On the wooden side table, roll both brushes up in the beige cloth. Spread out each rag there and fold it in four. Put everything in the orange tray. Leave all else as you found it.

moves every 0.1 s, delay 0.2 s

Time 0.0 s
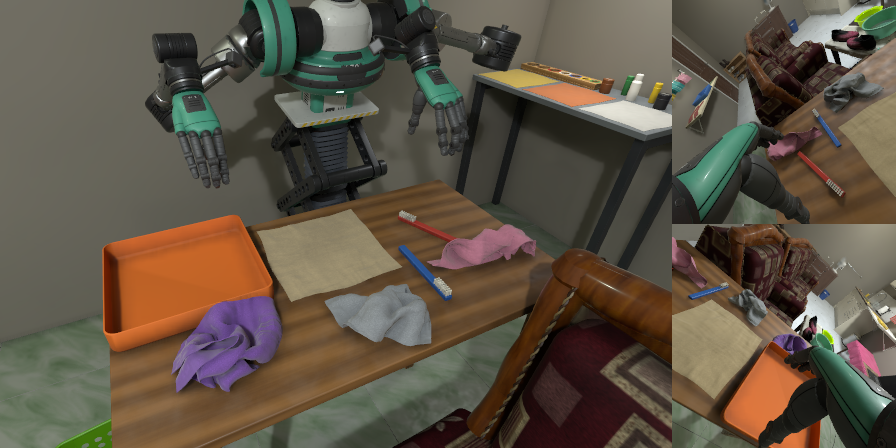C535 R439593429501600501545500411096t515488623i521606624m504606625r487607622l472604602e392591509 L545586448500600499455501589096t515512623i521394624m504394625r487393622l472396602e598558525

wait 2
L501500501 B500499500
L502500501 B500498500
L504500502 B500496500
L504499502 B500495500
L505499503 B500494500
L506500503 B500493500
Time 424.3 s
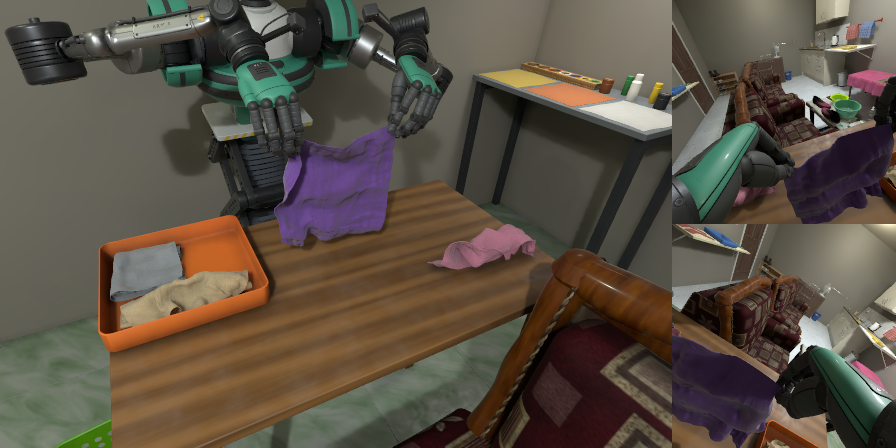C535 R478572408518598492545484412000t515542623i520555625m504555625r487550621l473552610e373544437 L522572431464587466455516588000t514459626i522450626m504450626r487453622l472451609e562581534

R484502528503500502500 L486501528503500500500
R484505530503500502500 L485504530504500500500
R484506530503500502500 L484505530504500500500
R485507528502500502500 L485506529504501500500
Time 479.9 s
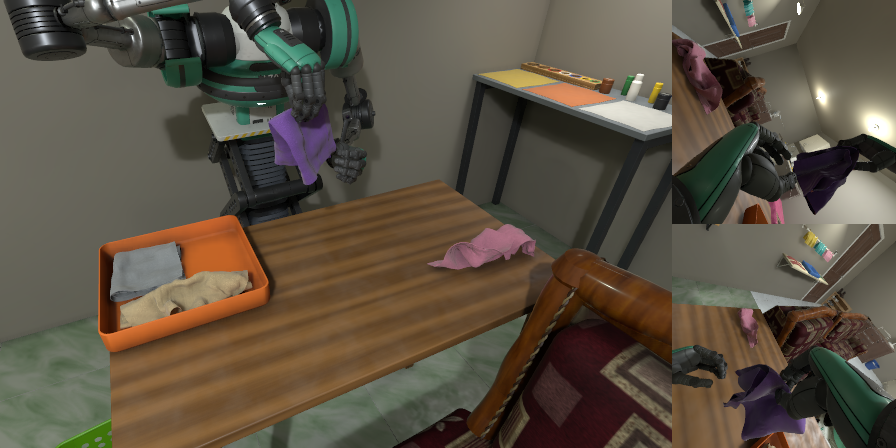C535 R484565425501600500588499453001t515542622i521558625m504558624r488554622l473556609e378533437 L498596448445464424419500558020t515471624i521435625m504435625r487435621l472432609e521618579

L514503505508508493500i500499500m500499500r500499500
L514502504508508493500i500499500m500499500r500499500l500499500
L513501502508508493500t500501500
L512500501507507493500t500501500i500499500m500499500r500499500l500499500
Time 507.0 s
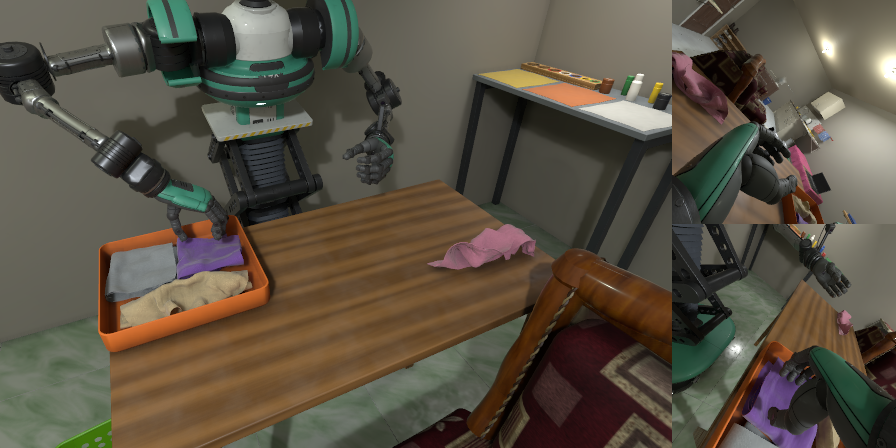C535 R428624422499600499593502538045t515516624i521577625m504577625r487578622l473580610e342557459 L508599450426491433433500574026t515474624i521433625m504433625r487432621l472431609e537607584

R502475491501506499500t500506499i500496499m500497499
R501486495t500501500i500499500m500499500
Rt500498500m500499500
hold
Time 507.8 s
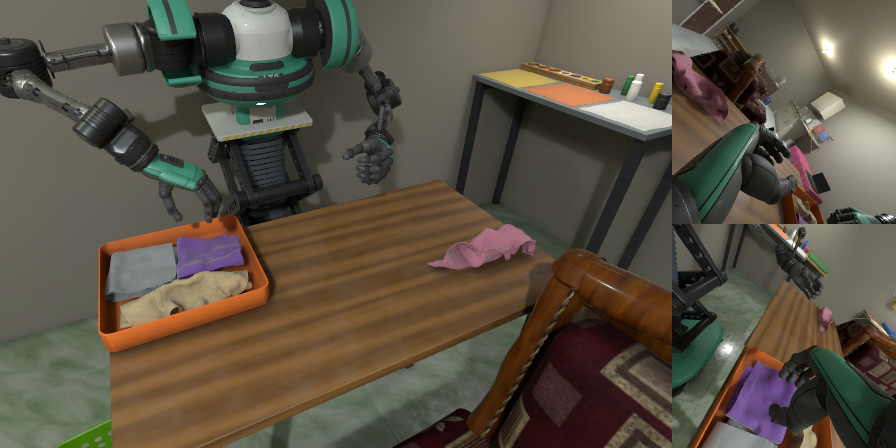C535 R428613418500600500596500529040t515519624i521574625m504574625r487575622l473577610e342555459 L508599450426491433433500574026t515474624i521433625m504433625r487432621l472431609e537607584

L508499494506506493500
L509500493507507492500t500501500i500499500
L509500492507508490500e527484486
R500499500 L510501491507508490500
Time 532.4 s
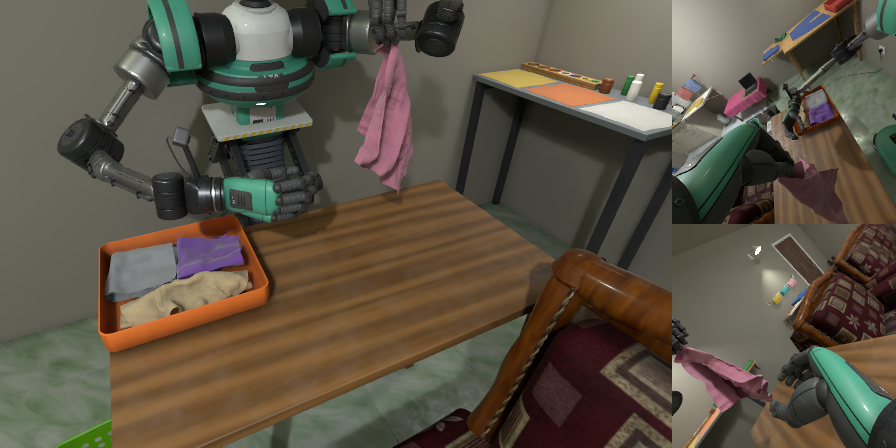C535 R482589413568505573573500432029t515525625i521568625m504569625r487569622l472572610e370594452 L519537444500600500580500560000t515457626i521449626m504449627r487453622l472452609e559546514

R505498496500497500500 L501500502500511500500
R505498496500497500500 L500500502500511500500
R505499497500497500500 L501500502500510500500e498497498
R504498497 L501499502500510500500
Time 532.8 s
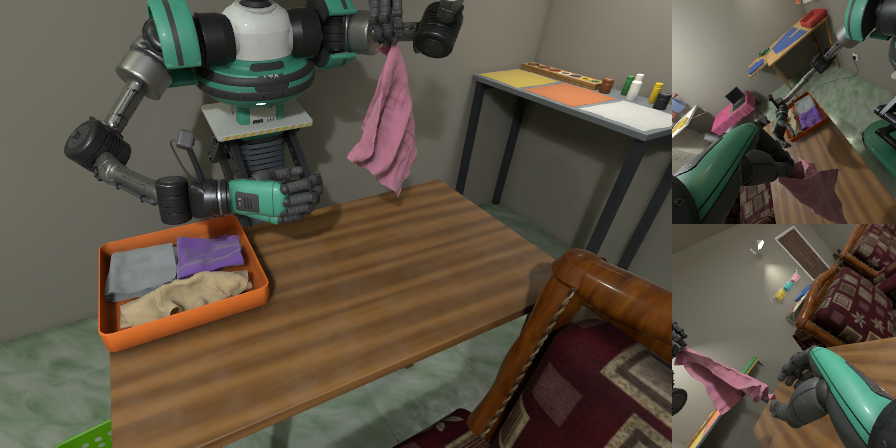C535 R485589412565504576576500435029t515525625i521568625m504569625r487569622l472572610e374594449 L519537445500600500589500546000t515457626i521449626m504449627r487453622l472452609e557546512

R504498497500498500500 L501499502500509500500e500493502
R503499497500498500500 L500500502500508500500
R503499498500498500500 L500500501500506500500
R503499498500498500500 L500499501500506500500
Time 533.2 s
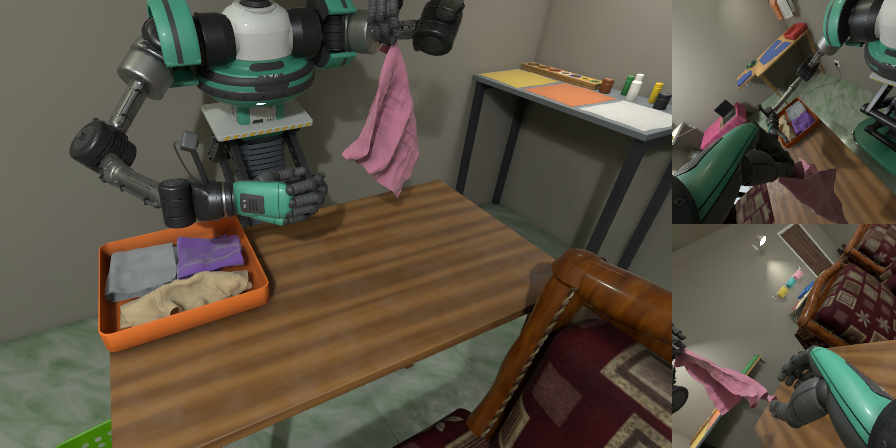C535 R486588410563504578578500437029t515525625i521568625m504569625r487569622l472572610e378593448 L519537446500600500594500534000t515457626i521449626m504449627r487453622l472452609e557543512

hold
hold
L500500501
hold
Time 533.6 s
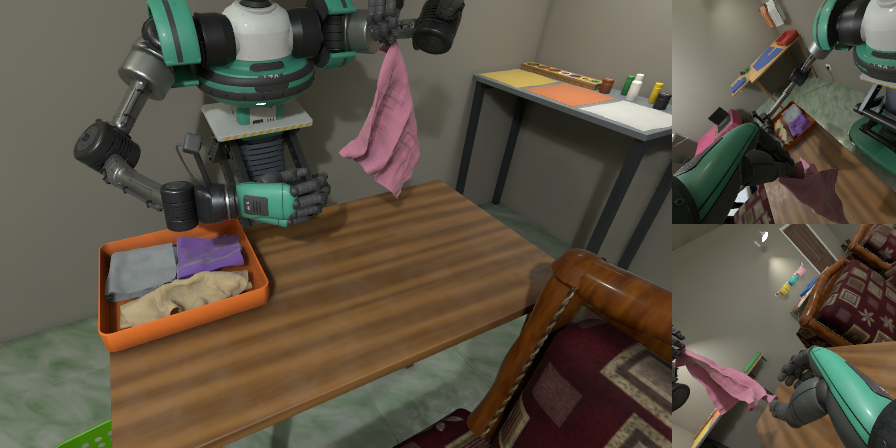C535 R487588410561504579579500439029t515525625i521568625m504569625r487569622l472572610e380593447 L519537446500600500596500529000t515457626i521449626m504449627r487453622l472452609e556543511

hold
R500499500
R502499505499503498500
R504498514497507494500
R506498524495510491500
R508497529494511490500
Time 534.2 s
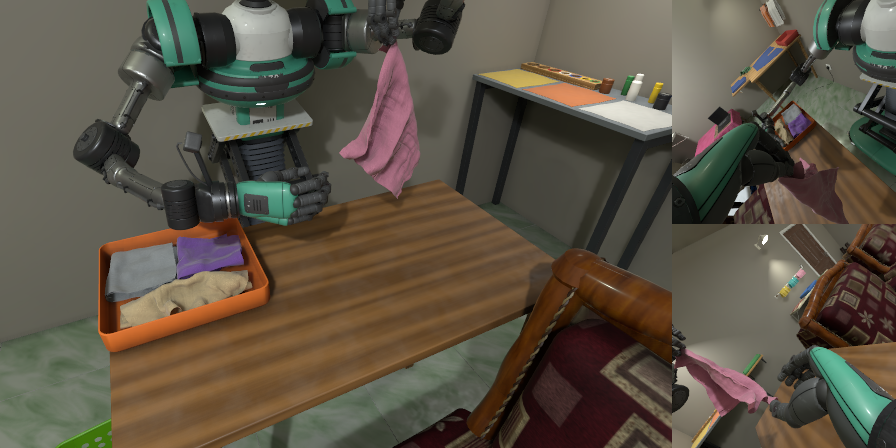C535 R488588412565503576576497435029t515525625i521568625m504569625r487569622l472572610e377595449 L519537446500600500596500529000t515457626i521449626m504449627r487453622l472452609e556543511

R510497528494511490500
R511497525494510492500
R511498520496508494500e496511514
R511498516497506496500
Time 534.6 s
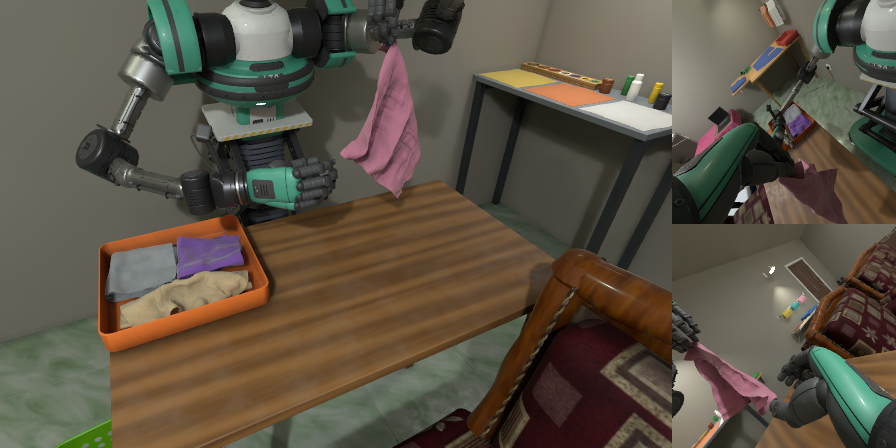C535 R492587422576501565564482426029t515525625i521568625m504569625r487569622l472572610e373602458 L519537446500600500596500529000t515457626i521449626m504449627r487453622l472452609e556543511

R512499512498504497500
R512499511498503498500
R512500510498503499500
R511499510498503499500
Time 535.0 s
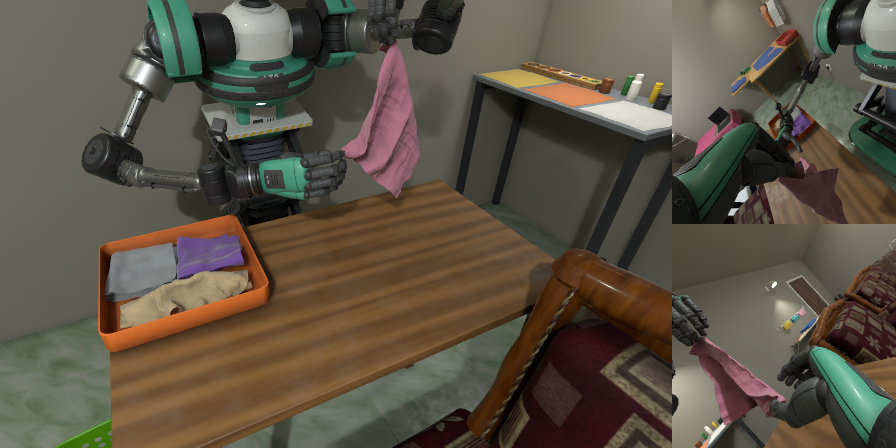C535 R497586427580500560558476422029t515525625i521568625m504569625r487569622l472572610e373605461 L519537446500600500596500529000t515457626i521449626m504449627r487453622l472452609e556543511

R509499507
R507499505
R505500504500501500500
hold
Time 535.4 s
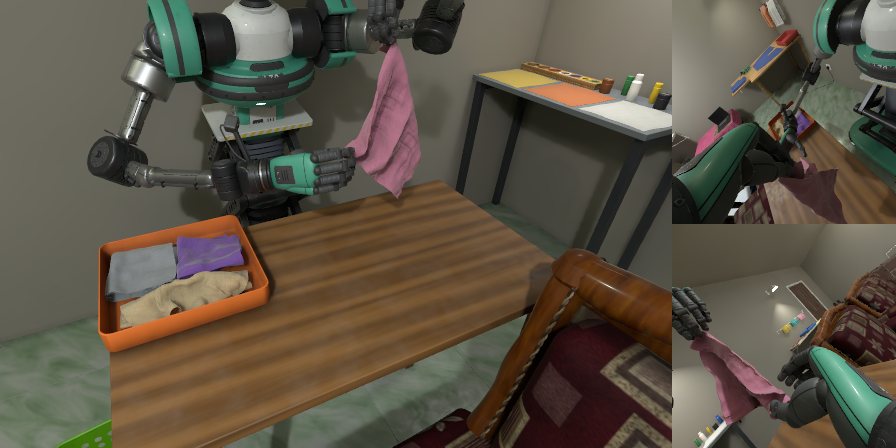C535 R501586430582500557556474421029t515525625i521568625m504569625r487569622l472572610e375606461 L519537446500600500596500529000t515457626i521449626m504449627r487453622l472452609e556543511

R500500501
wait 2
Rt500503500i500498500m500498500r500497500l500497500
Rt500505499m500499500
Rt500509498i500496499m500498500
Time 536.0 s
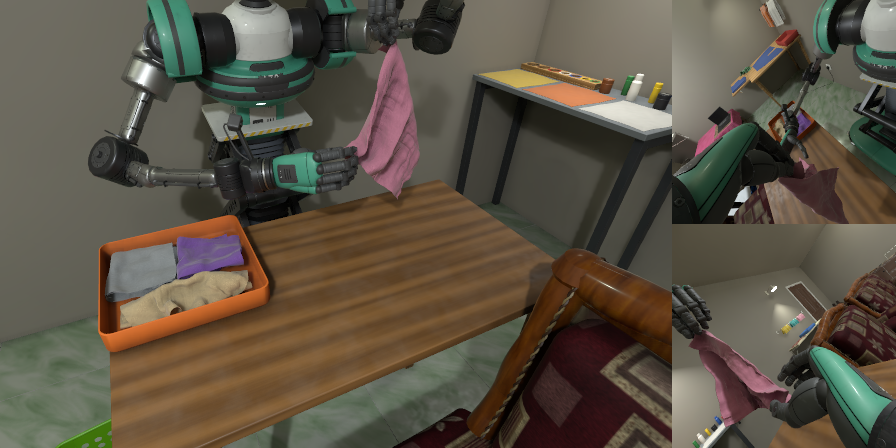C535 R501586431582500557555474420028t516525625i521568625m504569625r487569622l472571610e375607461 L519537446500600500596500529000t515457626i521449626m504449627r487453622l472452609e556543511

Rt500502500i500499500m499500500
Rt499500500i500498500m500498500r500498500l500497500
Rt500499500i500500501m500499500
Rt500505499i500497500m500498500r500498500
Rt500499500i500499500m500500501
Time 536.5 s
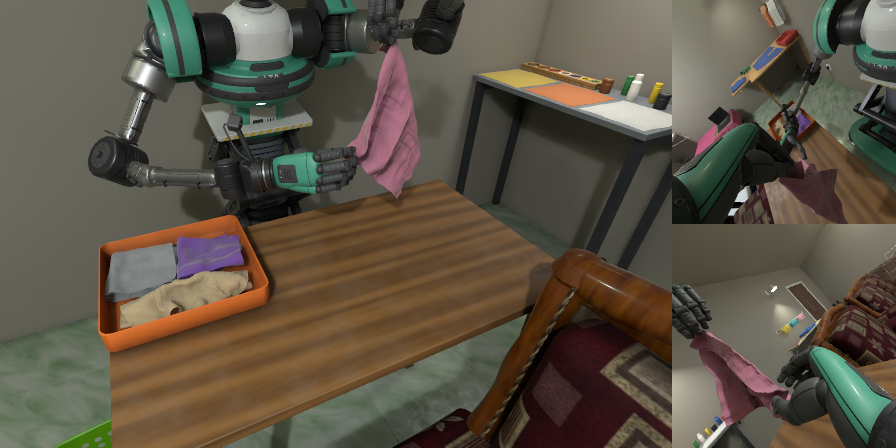C535 R501586431582500557555474420021t515530624i521565625m504567625r487566622l472568610e375606461 L519537446500600500596500529000t515457626i521449626m504449627r487453622l472452609e556543511

Rt500503500i500497499m500499500r500497500l500498500
Rt500499501i500498500m500498500r500498500
Ri500499500m500499499r500498500
Rt500504499i500497499m500497499
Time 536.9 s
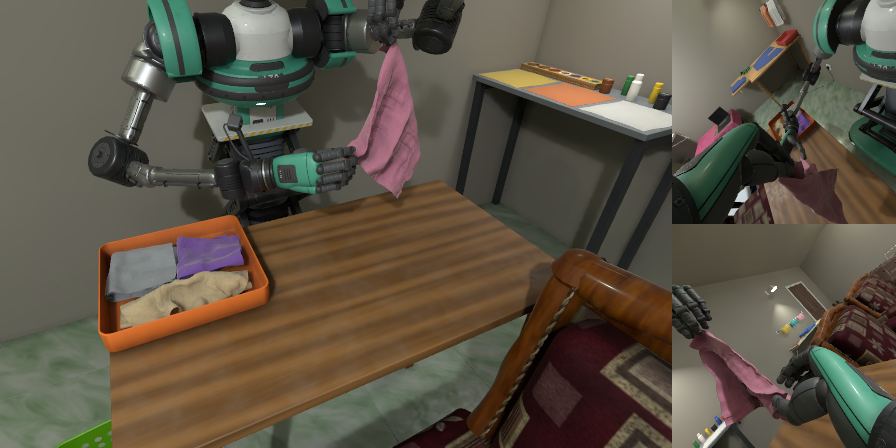C535 R501586431582500557555474420017t515532624i521563625m504566625r487563622l472565610e375606461 L519537446500600500596500529000t515457626i521449626m504449627r487453622l472452609e556543511

Rt500503500i500497500m500495500r500497500l500497500
Rm500496500
Rt500498501i500501501m500499501
Rt500504499i500498500m500500499r500497500l501498500
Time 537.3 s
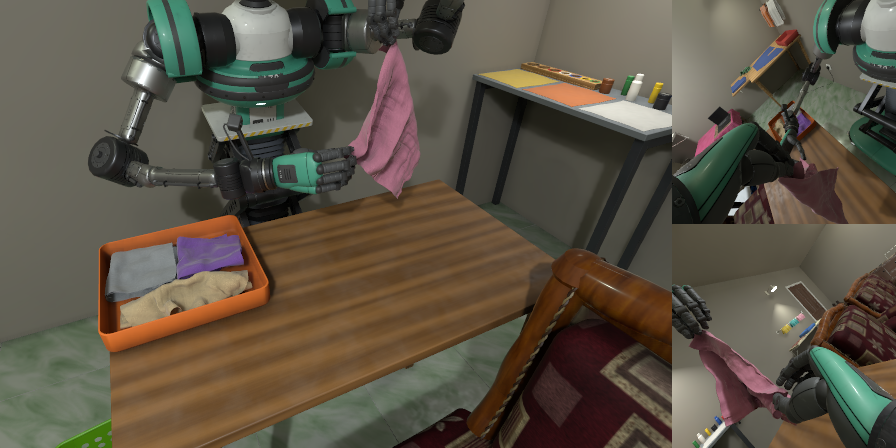C535 R501586431582500557555474420010t515535624i521559625m504561625r488560622l472562610e375606461 L519537446500600500596500529000t515457626i521449626m504449627r487453622l472452609e556543511

Rt499500500i500499500m500498500r500501500l501500500
Rt500504499i500497499m500499500r500496500l500496500
Rt500500501i500498500r500499500l500498500
Rt500501500i500499500r500496500l500497499
Rt500505498i500497499m500499499r500497500l500497499
Rt501511496i500494498m500496499r500496500l500496500
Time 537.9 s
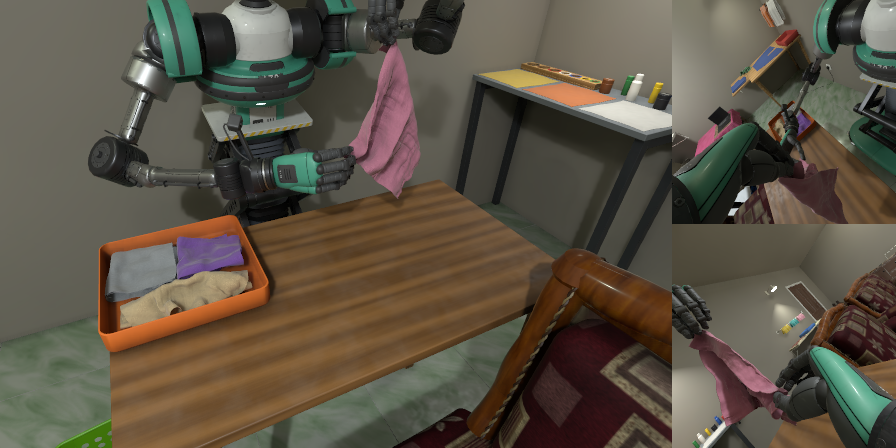C535 R501586431582500557555474420007t515537624i521557625m504560625r487557622l472559610e375606461 L519537446500600500596500529000t515457626i521449626m504449627r487453622l472452609e556543511

Rt501511496i500494498
hold
hold
hold
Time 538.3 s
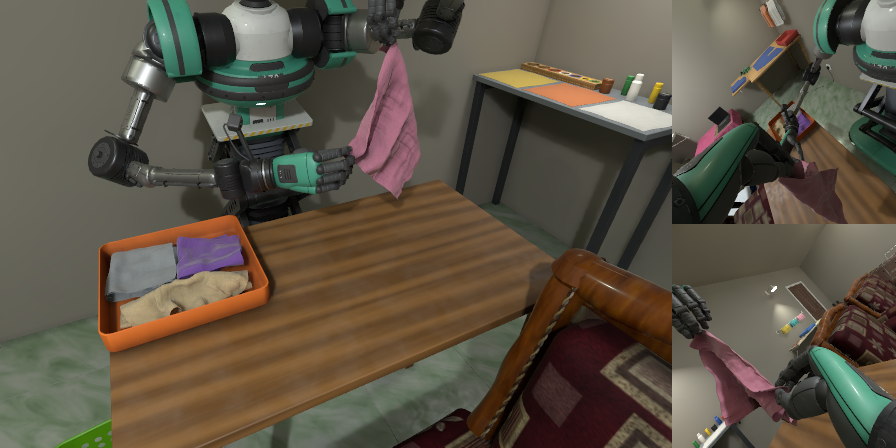C535 R501586431582500557555474420000t515542622i521555624m504557624r487553622l472555609e375606461 L519537446500600500596500529000t515457626i521449626m504449627r487453622l472452609e556543511

Rt501506498
hold
hold
hold
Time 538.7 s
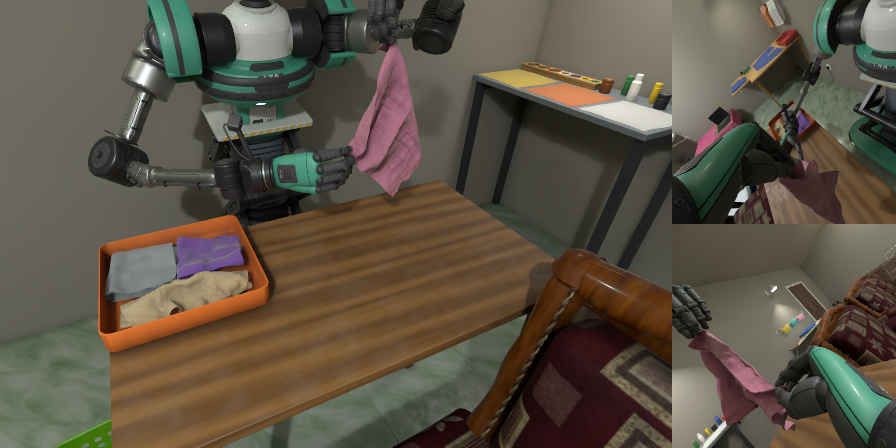C535 R501586431582500557555474420000t515543622i521555625m504557624r488553622l472554609e375606461 L519537446500600500596500529000t515457626i521449626m504449627r487453622l472452609e556543511

hold
hold
hold
hold
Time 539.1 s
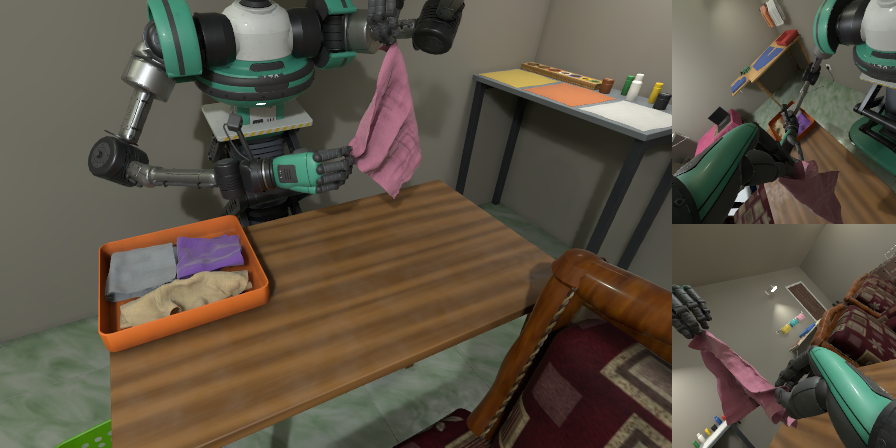C535 R501586431582500557555474420000t516543622i521555625m504557624r488553622l472554609e375606461 L519537446500600500596500529000t515457626i521449626m504449627r487453622l472452609e556543511

hold
hold
hold
hold
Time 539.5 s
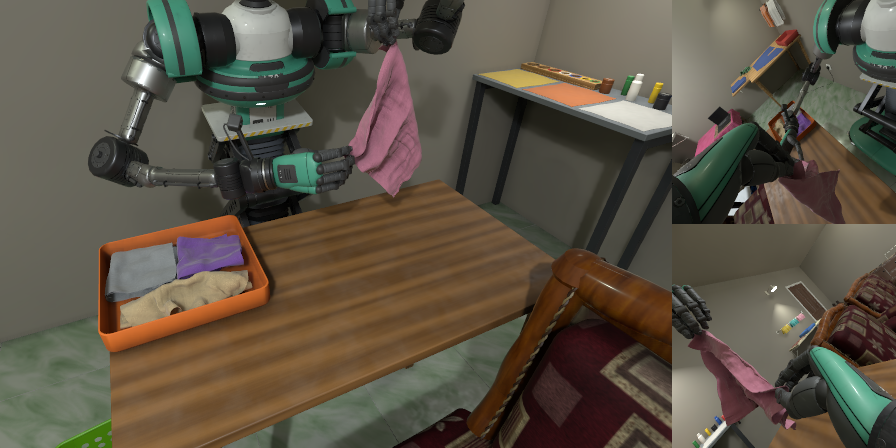C535 R501586431582500557555474420000t516543622i521555625m504557624r488553622l472554609e375606461 L519537446500600500596500529000t515457626i521449626m504449627r487453622l472452609e556543511

R497498499499500501500 L500501500501497501500
R495496498499501502500 L500502499503493501500
R492495497499502504500 L500503499504490501500
R491495497499502505500 L499503499504489501500
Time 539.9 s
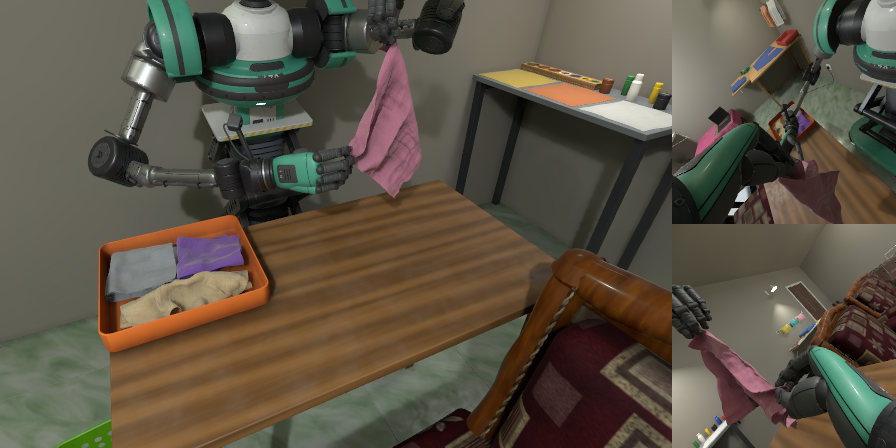C535 R501586430582501557555474421000t516543622i521555625m504557624r488553622l472554609e374605460 L519537446499600501595500531000t515457626i521449626m504449627r487453622l472452609e556544511

R491493497499502506500 L500504499503488502500
R491493497499502506500 L500505499504487502500
R491493497498502506500i499495498 L501505499504486503500
R490493497498502506500 L500506499505486503500e506501509
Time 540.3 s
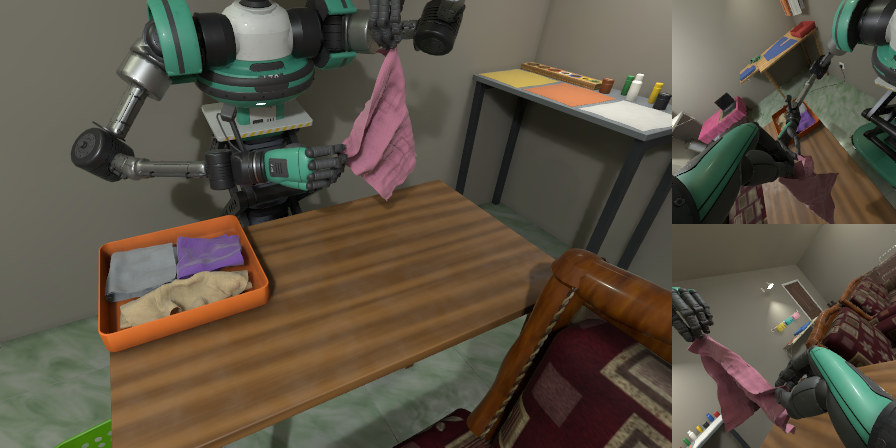C535 R498584429584507555554477419000t516543622i521555625m504556624r488553622l472554609e369599457 L519539446497600506590500544000t515457626i521449626m504449627r487453622l472452609e557544512

R489491496498503506500 L500505498505485504500
R488491496498503507500t501506498 L500505499505485504500
R489491496498502507500 L500506499504485504500
R489492496499502507500 L501507499504484504500
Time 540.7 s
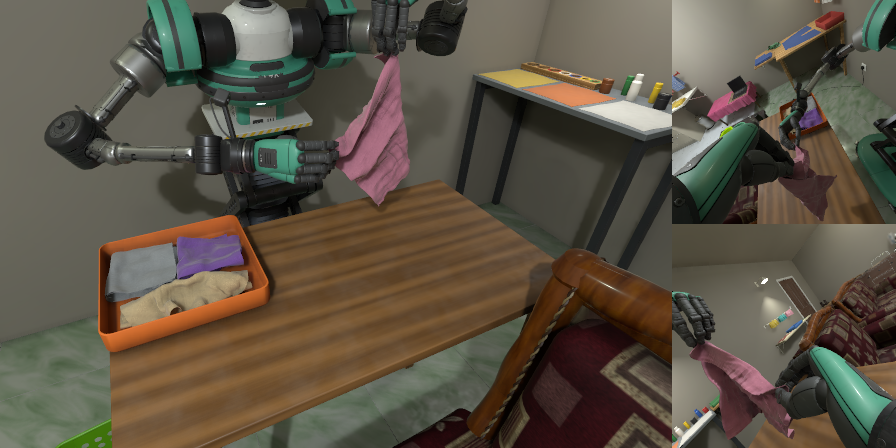C535 R493581428585516551553480418000t515543622i521555625m504556624r488553622l472554609e360585452 L519541445490599512578500563000t515457626i521449626m504449627r487453622l472452609e560546516

R489492496499502507500e487461493 L501507499504484505500
R488491496498503508500e488461495 L501507499504484505500
R489490496498502507500e490466497 L501506499504485505500
R490492496498502507500e491474500 L500506499504485505500
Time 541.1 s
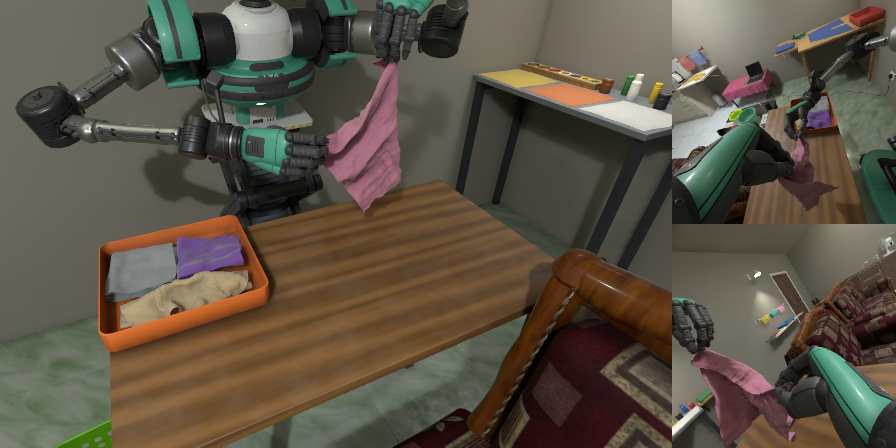C535 R489579426584524548553483417000t515543622i521555625m504556624r488553622l472554609e356574449 L519544445482597514564500577000t515457626i521449626m504450627r487453622l472452609e562548519

R490492496499502507500e494478501 L500506499503485505500
R491491496499502507500e492482503 L500506500503486505500
R491492497499502506500e494485503 L501507500503486506500
R492491498498502506500 L501507500502486506500
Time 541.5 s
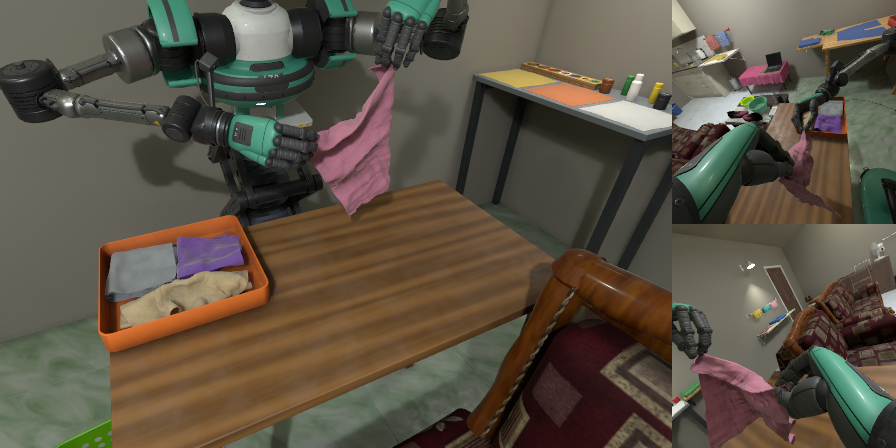C535 R485576424582535545551487415000t515543622i521555625m504556624r488553622l472554609e352560449 L519546444471595514544500590000t515457626i521449626m504450627r487453622l472452609e565550525

R492492497498502507500 L501507500502486506500
R492491497498502507500 L500507500502486506500
R492491497498501507500 L500507500502486507500
R491490497499501507500 L500508500501485507500
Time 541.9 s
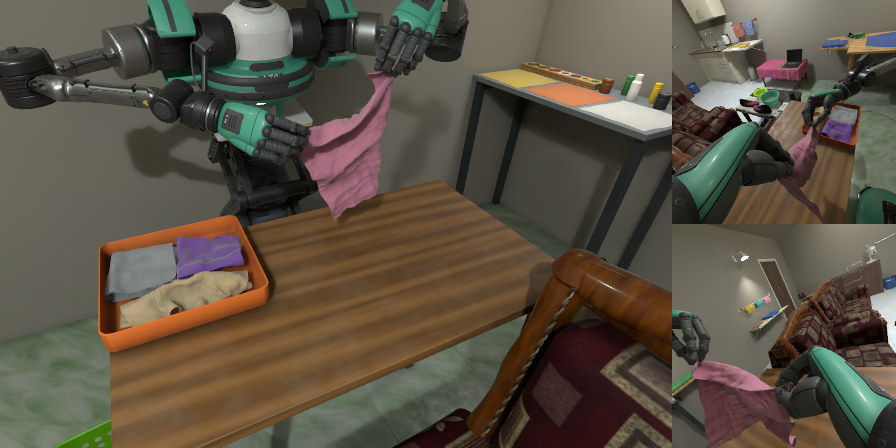C535 R481573423580543542550490414000t515543622i521555625m504556624r488553622l472554609e350556451 L519549444461591511526500597000t515457625i521449626m504450627r487453622l472452609e567553530

R492490497499502507500 L500508500500485507500
R492491498498502507500 L501509500500485507500
R492490497498502507500 L500508501500485507500
R491491497499502506500 L500508501500485507500
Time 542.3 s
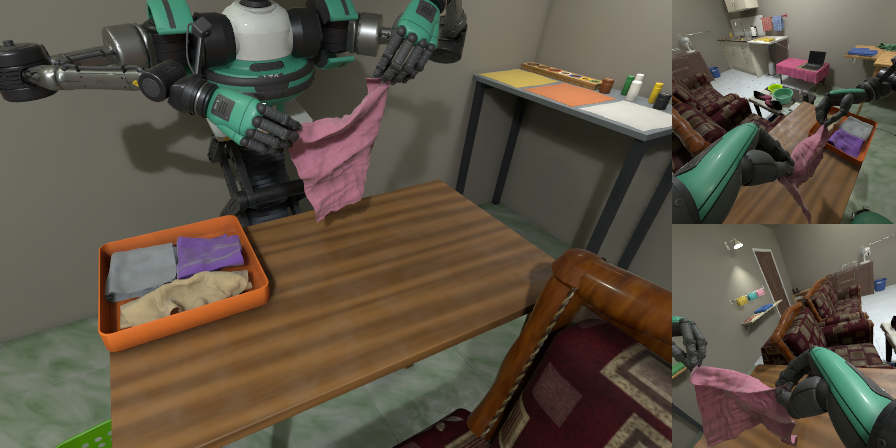C535 R478570421577551539549493413000t515543622i521555625m504556624r488553622l472554609e349555451 L518552444452587504508500600000t515457625i521449626m504450627r487453622l472452609e568555535

R492491497499502506500 L500508501500486507500
R492491498498501506500 L500508501499487507500
R493490497498501507500 L500508500499487507500
R494492497499501506500 L500508500499487506500
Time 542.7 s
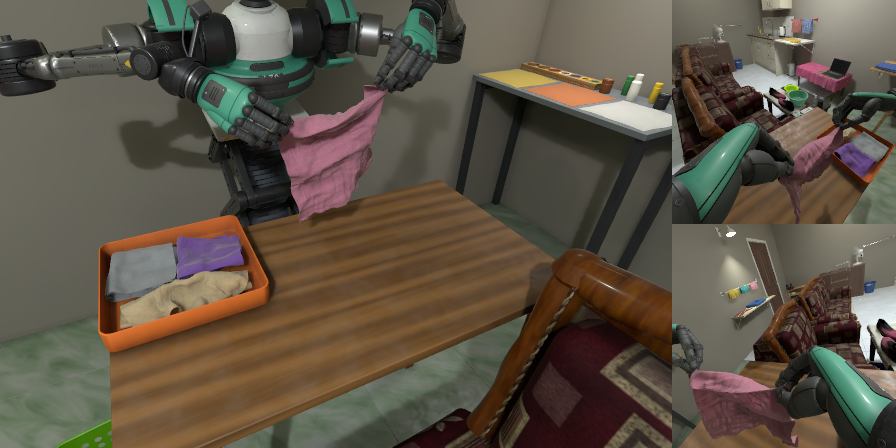C535 R474566420572559536547495412000t515543622i521556625m504556624r488553622l472554609e348553452 L518556443442581491485500599000t515457625i521449626m504450627r487453622l472452609e570557543

R495493498499501506500 L499507501499488506500
R494493498499501505500 L499506501498489505500
R495493499499501505500 L499506501498490505500
R495494499499501504500 L500506501498491504500e500498510
